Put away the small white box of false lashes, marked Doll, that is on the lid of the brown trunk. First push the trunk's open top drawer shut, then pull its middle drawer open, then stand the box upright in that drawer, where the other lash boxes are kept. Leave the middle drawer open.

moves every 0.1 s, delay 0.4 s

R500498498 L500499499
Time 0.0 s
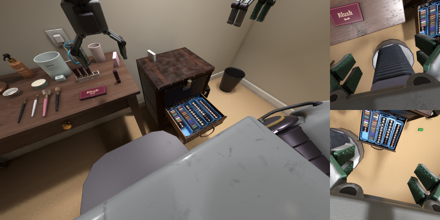C552 R573531375500600500588500547112e615492285 L449548341500600500588500547112e389506261

hold
R499500499500499500500
R498502501500498500500 L499498498
R498504502500497500500
R498506503499496500500
R497509504499495499500e502508513
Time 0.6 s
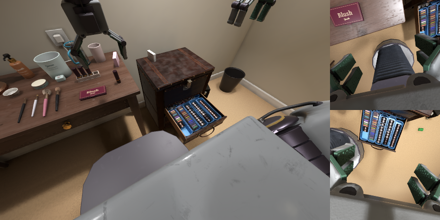C552 R573531375500600499588500547112e615492285 L449548341500600500588500547112e389506261

R497511505499494499500e504511515
R496513505499492500500e504511515
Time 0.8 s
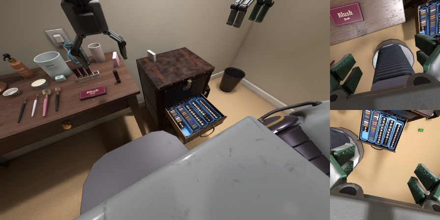C552 R573532375500600499587500548112e615492285 L448547341500600500588500547112e389506261

R496515506499491501500e503512516
R496517507499491500500e503514517
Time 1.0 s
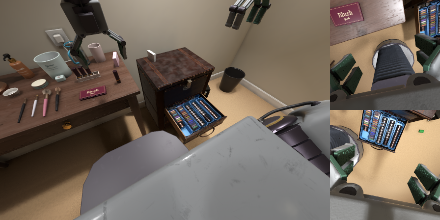C552 R572534376500600498586501551112e615493287 L448547341500600500588500547112e389506261

R496520508498490500500e503516519
R495521508498489501500e504518519
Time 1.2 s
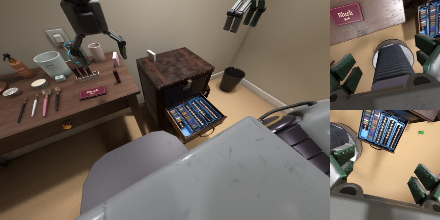C552 R572537378501600498583501556112e616495290 L448547341500600500588500547112e389506261

R495523507498489501500e505520519
R496525507499489501500e505522519
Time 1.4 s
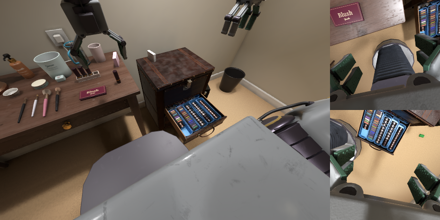C552 R571541379500600497579502561112e617498292 L448547341500600500588500547112e389506261

R496526508499488502500e505524518
R496528508499488502500e504527519
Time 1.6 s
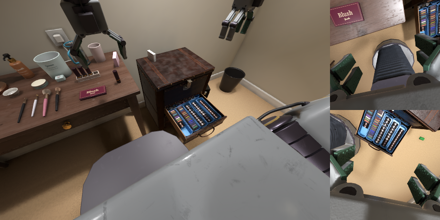C552 R570545381501600495574503567112e618501296 L448547341500600500588500547112e389506261

R497529507499488502500e504528517
R498530506499488502500e504529516
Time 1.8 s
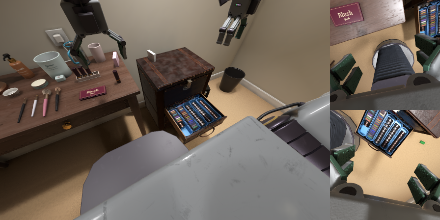C552 R569551383501600493568505573112e619505300 L449547341500600500588500547112e389506261

R499530505499488503500e504530514
R500531504499489503500e504531512
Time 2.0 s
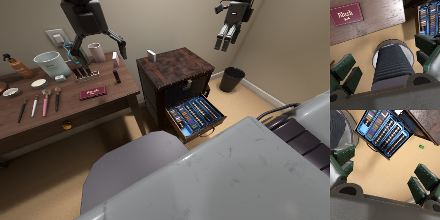C552 R568557385499600492561506579112e621510303 L448548341500600500588500547112e389506261

R501533503499489503500e504532510
R502533502499489503500e504533508
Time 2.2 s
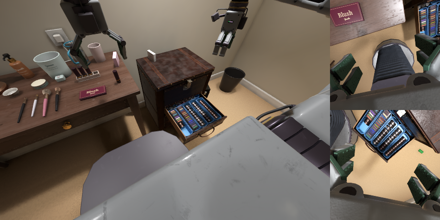C552 R567564387499600491553508584112e622516307 L448547341500600500588500547112e389506261

R503532501499490503500e503531506
R504532500499491503500e503530503
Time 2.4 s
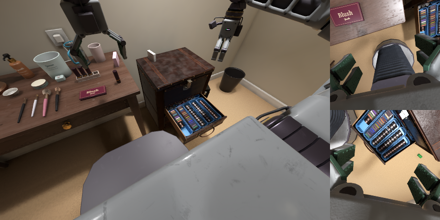C552 R567571388497599490545510589112e623523309 L448547341500600500588500547112e389506261

R505532499500492503500e503530501
R507532498500492503500
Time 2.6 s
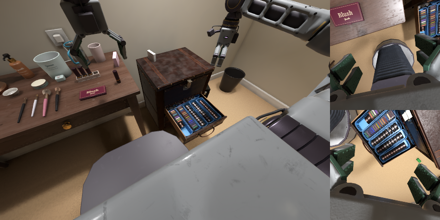C552 R568579389496599488537512592112e624531311 L448547341500600500588500547112e389506261

R508531497500493503500
R508530496499493503500e502525496
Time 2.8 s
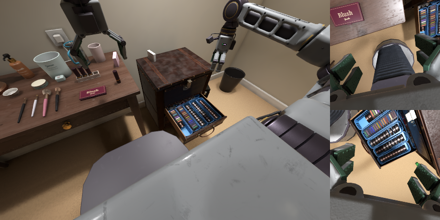C552 R568586390495599487530514594112e625538313 L448547341500600500588500547112e389506261

R509528494499494503500e503519493
R510527493500495502500
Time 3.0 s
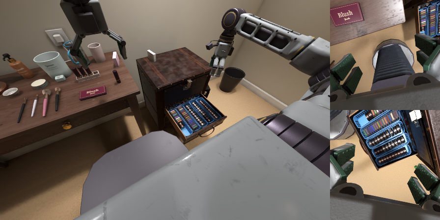C553 R569593390493599486524515596112e626546313 L448547341500600500588500547112e389506260

R510526493500495501500
R510524493500496501500
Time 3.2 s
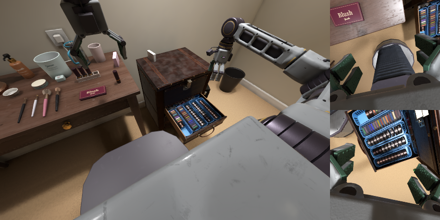C552 R571600390491599486518516597112e627554312 L448547341500600500588500547112e389506261

R510523493500497501500
R510521492499497502500e502513491
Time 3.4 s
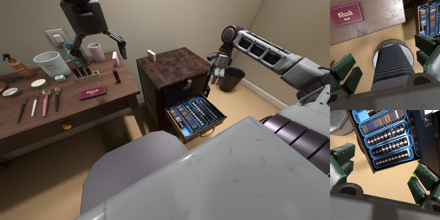C553 R573607389490598484514517598112e627559310 L448548341500600500588500547112e389506260

R510517492499497501500
R509515492500498501500
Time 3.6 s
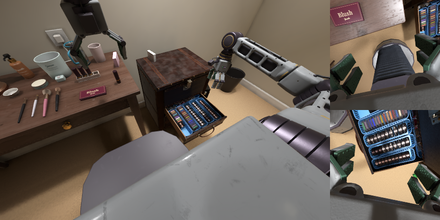C552 R575613388489598484510517598112e628565308 L448548341500600500588500547112e389506261

R508513494500498500500
R507512494500498500500
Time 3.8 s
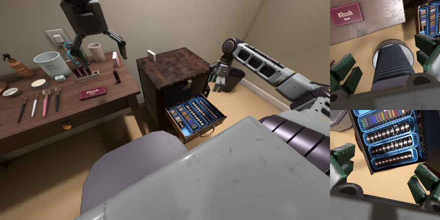C552 R577618386488598484507517598112e628570306 L448548341500600500588500547112e389506261

R506509495
R504506495500499500500
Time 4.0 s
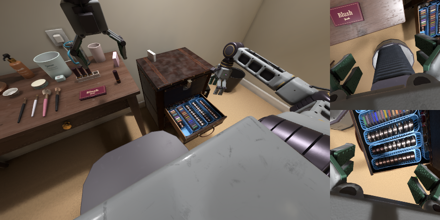C552 R580622385487598483505518598112e628572304 L448547341500600500588500547112e389506261

R503503496
R501501497
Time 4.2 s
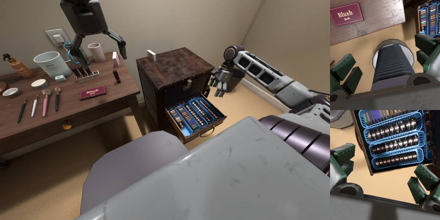C552 R581625384487598482504518598112e628575302 L448547341500600500588500547112e389506261

hold
R500498499
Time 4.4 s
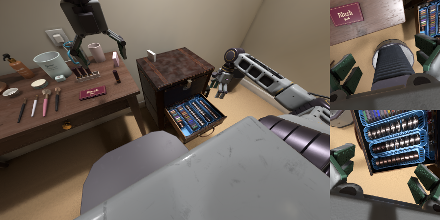C552 R583627383487598482503518598112e628577300 L448547341500600500588500547112e389506261

hold
hold
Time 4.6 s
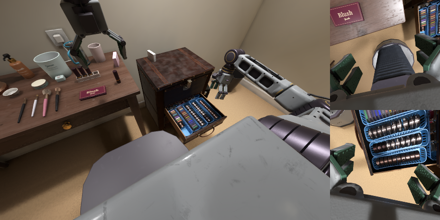C552 R583628382487598482502518598112e629578300 L448547341500600500588500547112e389506261

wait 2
R499497498
R499496498
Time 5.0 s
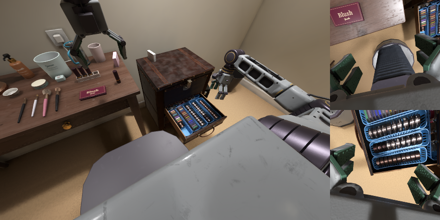C552 R583628382487598482502518598112e629578299 L448547341500600500588500547112e389506261

R500497498
hold
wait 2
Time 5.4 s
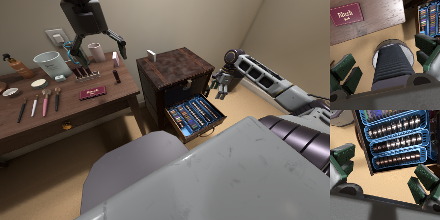C552 R583628382487598482502518598112e629578299 L448547341500600500588500547112e389506261

R504503493502498502460
R509509486504496504460
R515516479507493506460
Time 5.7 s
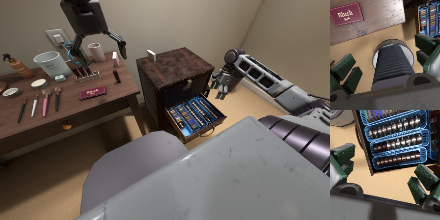C552 R583628382487598482502518598112e629578299 L448547341500600500588500547112e389506261

R519519475509491508460
R521522471510490509460
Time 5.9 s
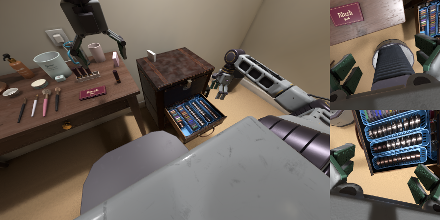C552 R583628382487598483502518598112e629578299 L448547341500600500588500547112e389506261

R523523469511490508460
R524525468511490508460
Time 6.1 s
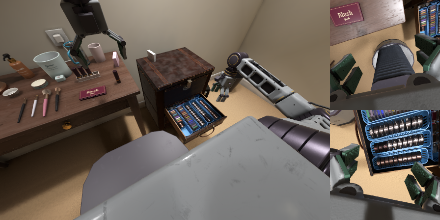C552 R586631378484598486498514599093e629583294 L448547341500600500588500547112e389506261

R524526467511489509469
R524526468511489510500
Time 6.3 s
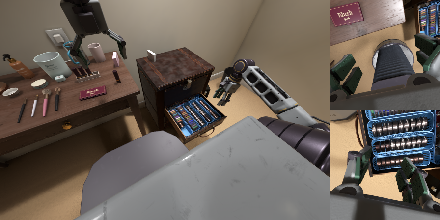C552 R589634374480597490492508599063e629590284 L448547341500600500588500547112e389506261

R524527468511489510500
R522532470511489509500
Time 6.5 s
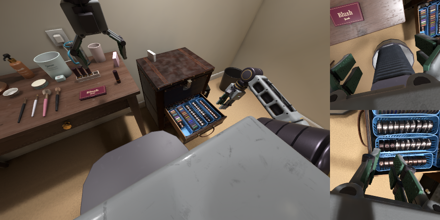C552 R595641366473596498482497598020e627597272 L448547341500600500588500547112e389506261

R518539474511489508500
R513545481510491508500
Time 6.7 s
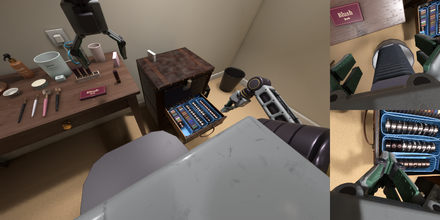C552 R600647359466594504475487596000e625601260 L448547341500600500588500547112e389506261

R508549487509492507500
R504549493507494505500
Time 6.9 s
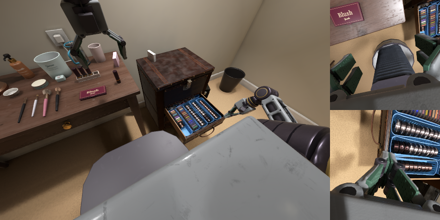C552 R605653353458590509469477592000e621604250 L448547341500600500588500547112e389506261

R500545498506495504500
R495531508504496502500
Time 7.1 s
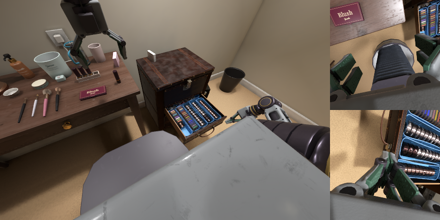C552 R609663348452587512463467587000e618606243 L448547341500600500588500547112e389506261

R489515519
R488503524
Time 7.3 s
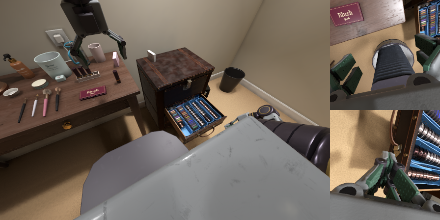C552 R610674346447583515461460583000e614609242 L448547341500600500588500547112e389506261

R489499521
R490498518
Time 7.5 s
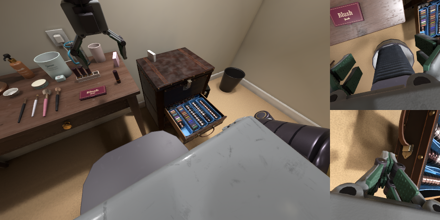C552 R610681346444581516459456580000e612612243 L448547341500600500588500547112e389506261

R490498518501501500500
R487498524504502499500
